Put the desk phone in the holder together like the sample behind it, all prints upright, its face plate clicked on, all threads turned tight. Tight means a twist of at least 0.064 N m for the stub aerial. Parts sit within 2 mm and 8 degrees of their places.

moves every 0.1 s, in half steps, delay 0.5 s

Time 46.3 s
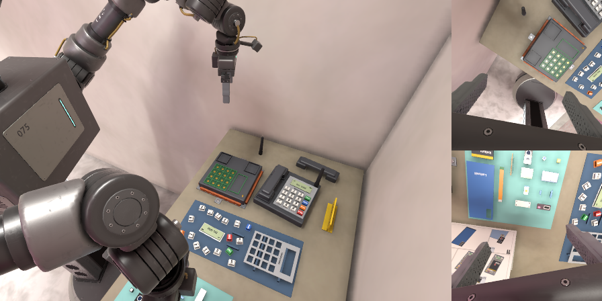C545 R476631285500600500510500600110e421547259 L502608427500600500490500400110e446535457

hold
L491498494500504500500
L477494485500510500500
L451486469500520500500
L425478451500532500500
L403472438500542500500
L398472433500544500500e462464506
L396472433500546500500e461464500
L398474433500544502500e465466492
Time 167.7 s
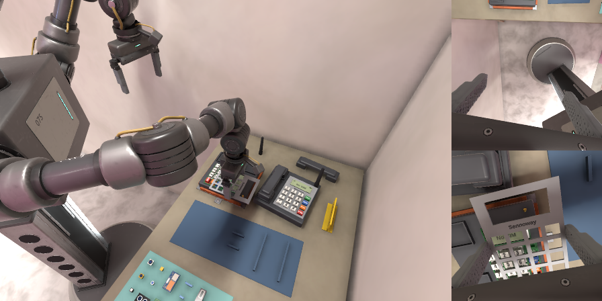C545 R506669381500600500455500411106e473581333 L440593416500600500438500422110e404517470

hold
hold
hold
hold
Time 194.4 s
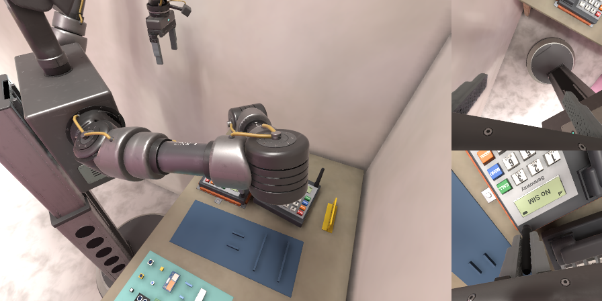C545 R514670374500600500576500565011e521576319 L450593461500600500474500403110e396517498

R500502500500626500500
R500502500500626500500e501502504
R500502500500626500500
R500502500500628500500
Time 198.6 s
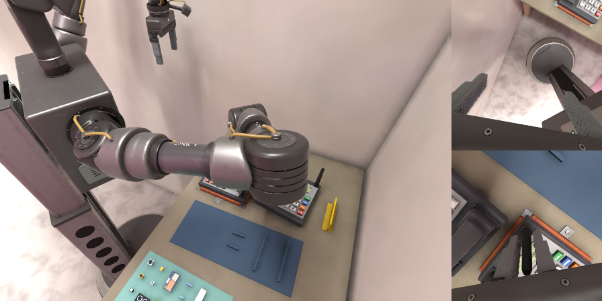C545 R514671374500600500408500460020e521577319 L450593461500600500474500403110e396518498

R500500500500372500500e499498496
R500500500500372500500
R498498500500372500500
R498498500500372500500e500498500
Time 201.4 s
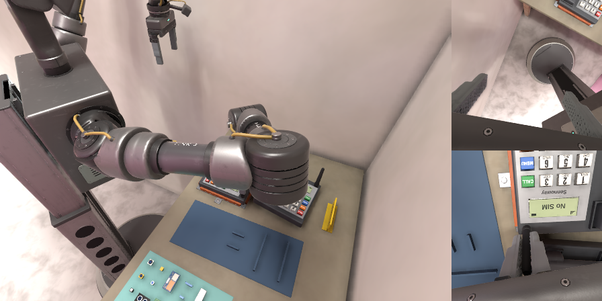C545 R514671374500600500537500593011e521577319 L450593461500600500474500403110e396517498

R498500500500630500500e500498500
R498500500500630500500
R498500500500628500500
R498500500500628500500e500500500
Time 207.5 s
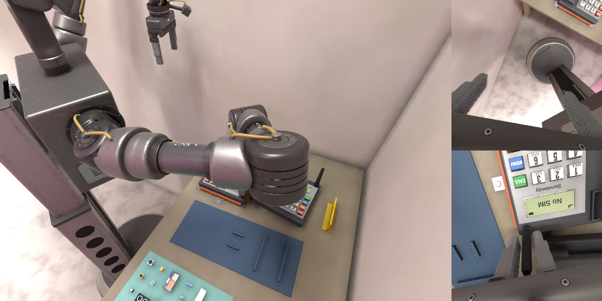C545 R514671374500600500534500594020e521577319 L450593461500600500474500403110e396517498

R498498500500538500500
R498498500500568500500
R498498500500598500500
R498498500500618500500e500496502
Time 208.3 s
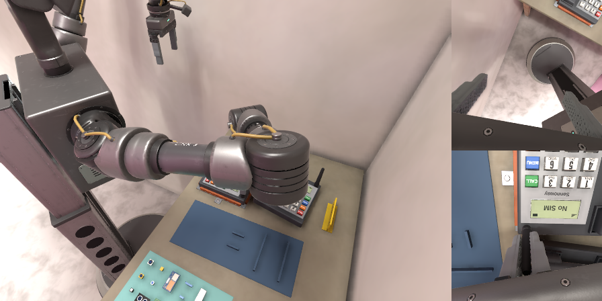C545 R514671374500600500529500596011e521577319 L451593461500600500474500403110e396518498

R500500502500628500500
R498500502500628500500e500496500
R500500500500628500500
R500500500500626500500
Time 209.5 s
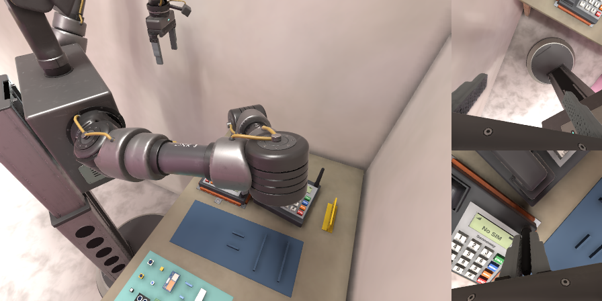C545 R514671374500600500530500405011e521577319 L450593461500600500474500403110e396518498

R500500500500628500500
R500500500500628500500
R500500500500628500500
R500500500500628500500e500496498
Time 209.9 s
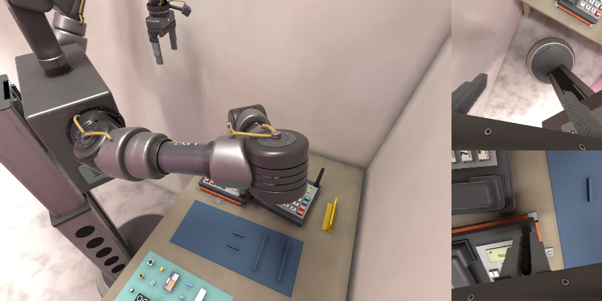C545 R514671374500600500447500415011e521577319 L450593461500600500474500403110e396518498

R500500500500630500500
R500500500500616500500
R500500500500590500500
R498500500500560500500
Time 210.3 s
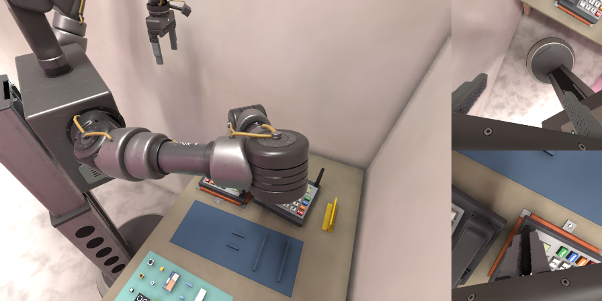C545 R514671374500600500401500485011e521577320 L450593461500600500474500403110e396518498

R498500500500530500500
hold
hold
R498500500500500500509
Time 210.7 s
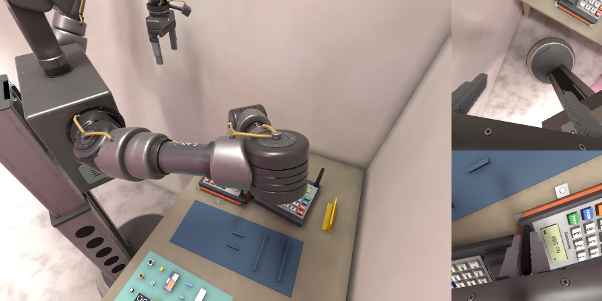C545 R514671374500600500418500557011e521577320 L450593461500600500474500403110e396518498

hold
hold
hold
R500500500500494500500
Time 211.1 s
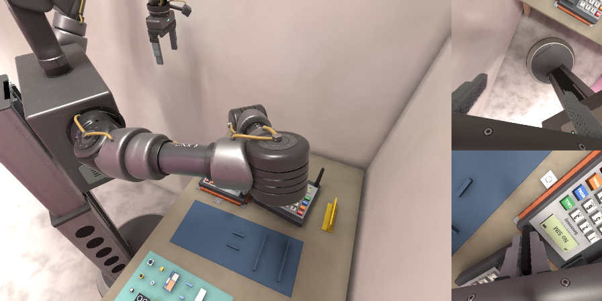C545 R514671374500600500443500582011e521577319 L451593461500600500474500403110e396518498

R502500500500476500500
R500498500500450500500e500494502
R500498500500416500500
R500498500500390500500
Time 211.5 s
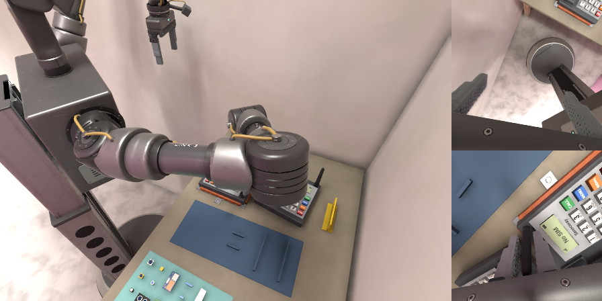C545 R514671374500600500443500582020e521577319 L450593461500600500474500403110e396518498

R500500500500376500500e500498502
R500500500500372500500
R500500502500370500500
R498500502500372500500e500496500
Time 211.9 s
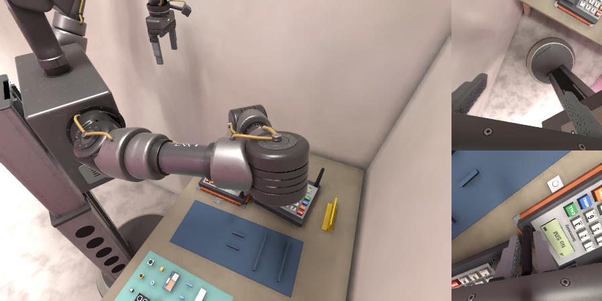C545 R514671374500600500426500568020e521577319 L451593461500600500474500403110e396518498

R498500500500372500500
R500500500500372500500
R500500500500372500500
R500500500500372500500e500498500
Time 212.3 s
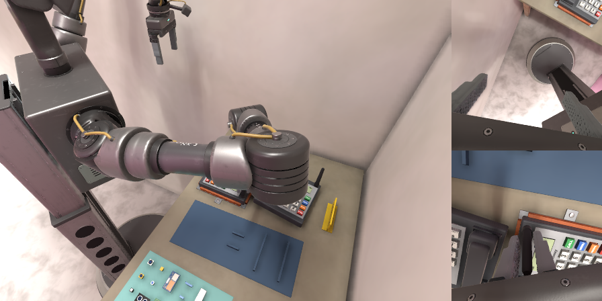C545 R514671374500600500400500492020e521577319 L450593461500600500474500403110e396517498

R500500500500372500500
R500500500500370498500
R500498500500374500500e500498498
R498500500500374500500
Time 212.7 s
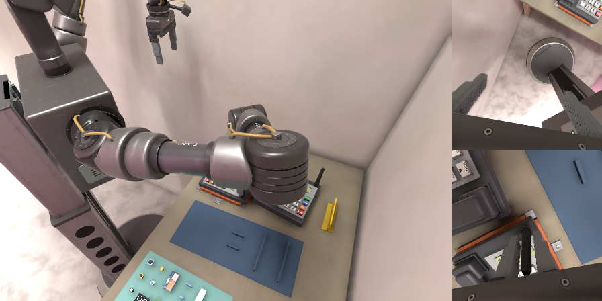C545 R514671374500600500442500419020e521577319 L450593461500600500474500403110e396518498

R500500500500372500500
R500500500500372500500e500498500
R500498500500372500500
R500498500500370500500
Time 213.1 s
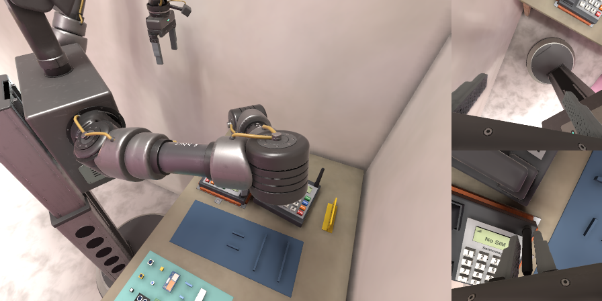C545 R514671374500600500524500403020e521577320 L450593461500600500474500403110e396518498

R498500500500370500500e499498496
R500500500500372500500
R500500500500374500500
R500500500500372500500e500498500
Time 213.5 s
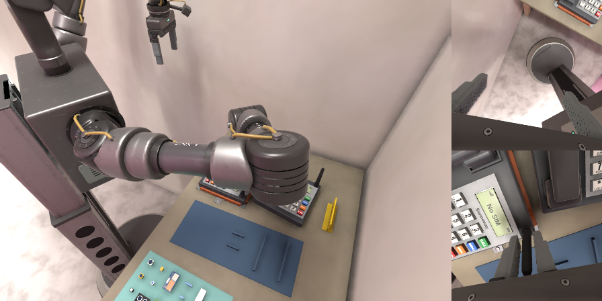C545 R514671374500600500589500454020e521577319 L451593461500600500474500403110e396518498

R500500500500372500500
R500500500500376500500
R500500500500396500500
R500500500500422500489e500496502
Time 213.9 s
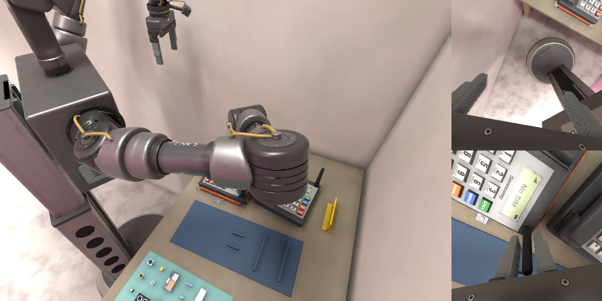C545 R514671374500600500592500538020e521576319 L450593461500600500474500403110e396518498

R500500500500456500500
hold
hold
R500500500500504500500
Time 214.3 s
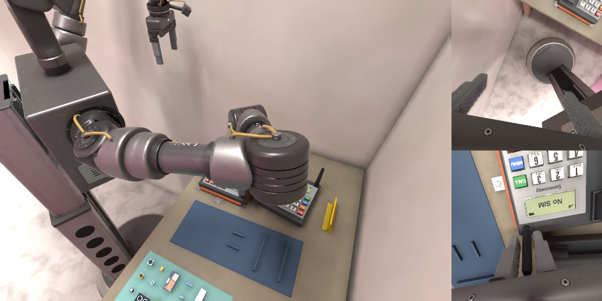C545 R514671374500600500533500594020e521577319 L450593461500600500474500403110e396518498

R500500500500524500500
R500500500500550500500
R500500500500584500500
R500500500500610500500
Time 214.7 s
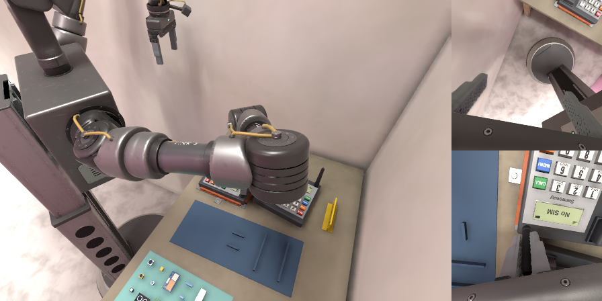C545 R514671374500600500507500600011e521576319 L450593461500600500474500403110e396517498

R500500500500626500500e500498502
R500500500500628500500
R500500500500628500500
R500500500500628500500e500498500
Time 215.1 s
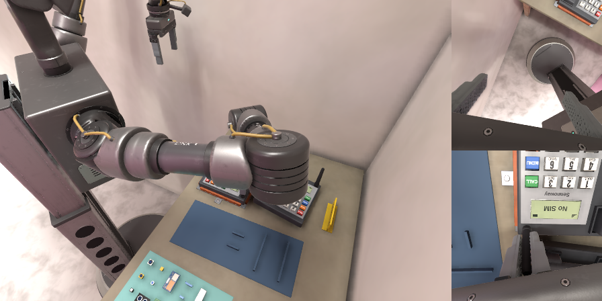C545 R514671374500600500528500596011e521576319 L450593461500600500474500403110e396517498

R498500500500628500500
R498500500500628500500
R498500500500630500500e500500500
R498500500500630500500
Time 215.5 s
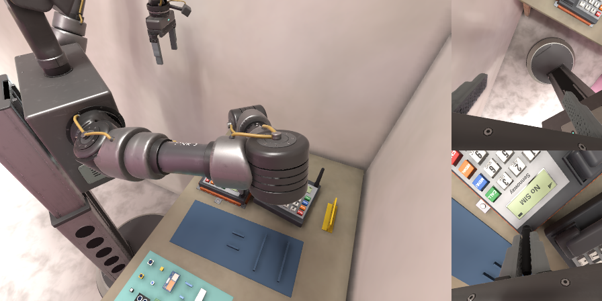C545 R514671374500600500584500554011e521577319 L450593461500600500474500403110e396518498

R498500500500628500500
R500500500500626500500e500498498
R500500500500628500500
R500500500500630500500
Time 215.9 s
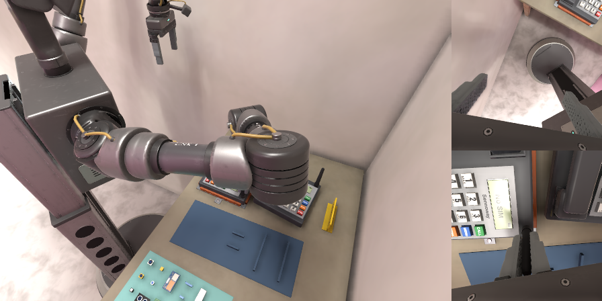C545 R514671374500600500592500461011e521577319 L451593461500600500474500403110e396518498

R500500500500630500500e500500500
R500500500500628500500
R500500500500626500500
R500500500500628500500e500498502
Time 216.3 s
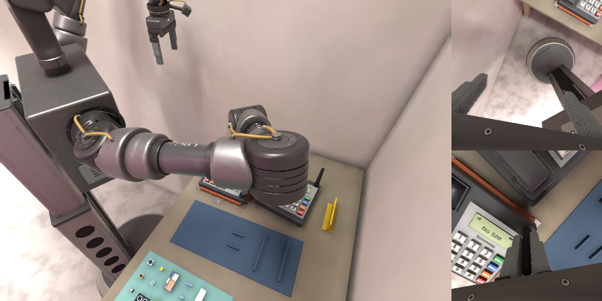C545 R514671374500600500531500405011e521577319 L450593461500600500474500403110e396518498

R500500500500628500500
R500500500500628500500
R500500500500628500500
R500500500500628500500e500498500
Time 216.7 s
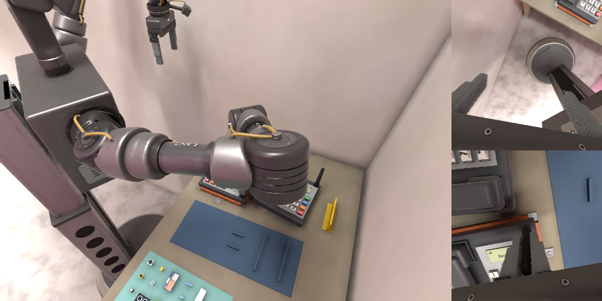C545 R514671374500600500447500415011e521577320 L450593461500600500474500403110e396518498

R500500500500630500500
R500500500500624500500
R500500500500604500500
R500500500500578500500e500496502
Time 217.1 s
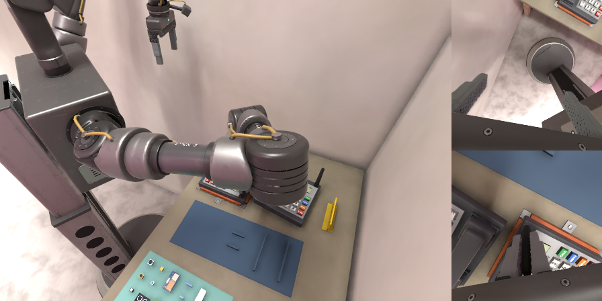C545 R514671374500600500401500485011e521577319 L450593461500600500474500403110e396518498

R500500500500544500500
hold
hold
hold
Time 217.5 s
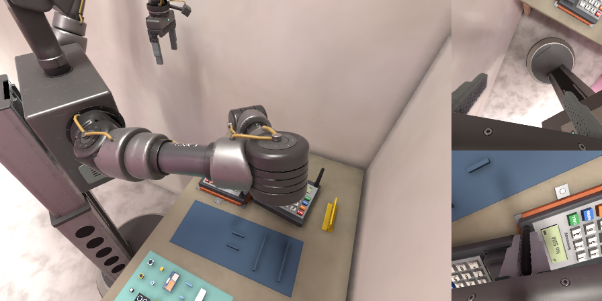C545 R514671374500600500417500556011e521577319 L450593461500600500474500403110e396518498

R500500500500500500509
hold
hold
hold
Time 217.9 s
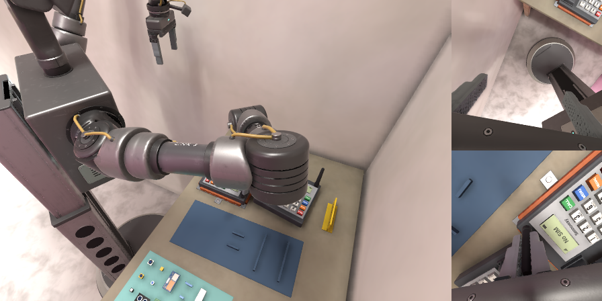C545 R514671374500600500443500582011e521577319 L450593461500600500474500403110e396518498

hold
hold
R500500500500486500500
R500500500500466500500
R500500500500436500500
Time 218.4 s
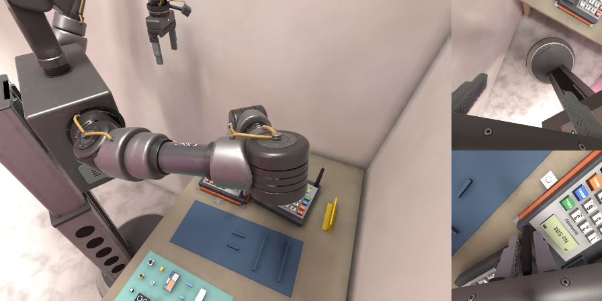C545 R514671374500600500443500582020e521577319 L450593461500600500474500403110e396518498

R500500502500406500500
R498500502500386500500e501496504
R498498500500380500500
R500498500500378500500
R500500500500378500500e500498502
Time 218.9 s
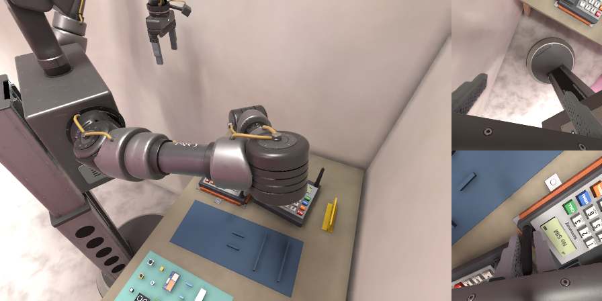C545 R514671374500600500432500573020e521577319 L450593461500600500474500403110e396518498

R500500500500378500500
R500500500500378500500
R500500500500378500500
R500500500500378500500e500498500
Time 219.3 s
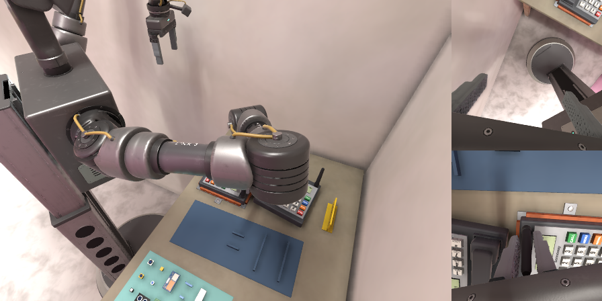C545 R514671374500600500400500507020e521577320 L450593461500600500474500403110e396517498

R500500500500378498500
R498498500500378500500
R498500500500378500500e500498502
R500500500500378500500
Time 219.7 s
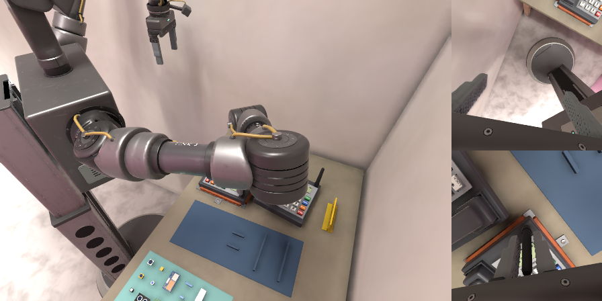C545 R514671374500600500427500431020e521577320 L450593461500600500474500403110e396518498

R500500500500376500500
R500500500500376500500e500500500
R500500500500378500500
R500498500500378500500
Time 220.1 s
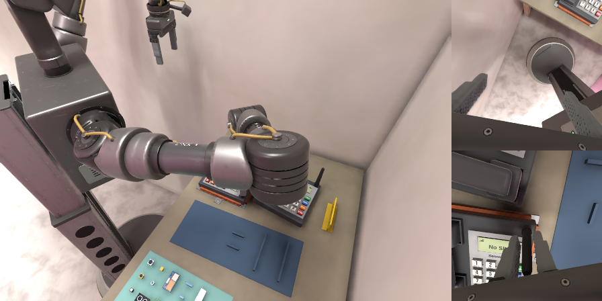C545 R514671374500600500491500400020e521577320 L450593461500600500474500403110e396518498

R500500500500390500500e499498496
R500500500500412500500
R500500500500444500489
R498498500500472500500
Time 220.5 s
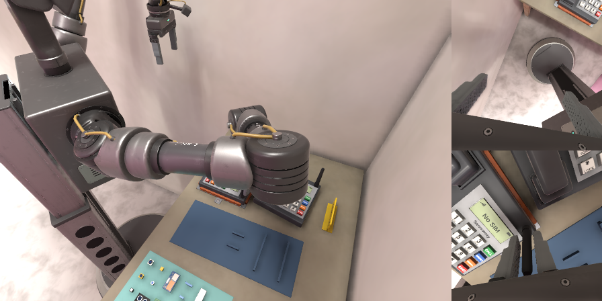C545 R514672374500600500574500433020e521577320 L450593461500600500474500403110e396518498

hold
hold
R500500500500514500500
R500500500500534500497
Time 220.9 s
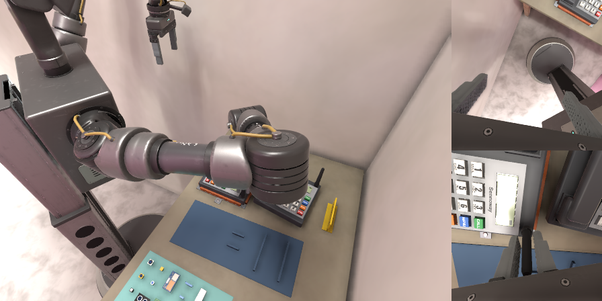C545 R514672374500600500600500494020e521577320 L450593461500600500474500403110e396518498

R500500500500566500500
R500500500500594500500e500496498
R500500500500614500500
R498500500500622500500
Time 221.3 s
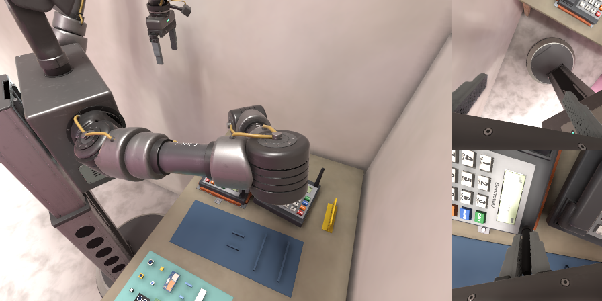C545 R514671374500600500600500501012e521577320 L451593461500600500474500403110e396518498

R498500500500624500500e500500500
R498500500500622500500
R498500500500622500500
R498500500500622500500e500498500
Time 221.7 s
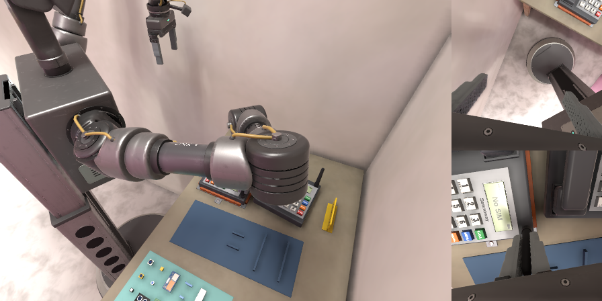C545 R514671374500600500589500455011e521577319 L450593461500600500474500403110e396518498

R500500500500622500500
R500500502500622500500
R500500502500622500500e502500502
R500500500500624500500
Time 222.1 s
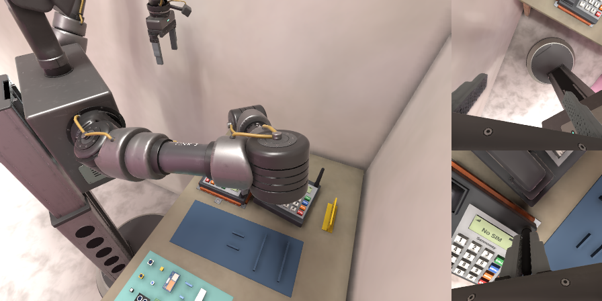C545 R514671374500600500528500404011e521577320 L451593461500600500474500403110e396518498

R500500500500622500500
R500498500500622500500e498500500
R500498500500622500500
R500498500500624500500
